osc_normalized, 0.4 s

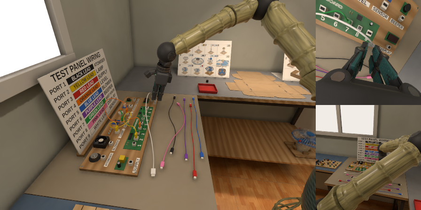R 730 -412 83, 20 -9 -97, 20 -97 13, 15. Camera 600 305 462, 15 -85 -51, -98 -17 0

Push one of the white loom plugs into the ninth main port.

[0.122, 0.047, -0.130, 0.213, -0.201, -0.208, 0.99]
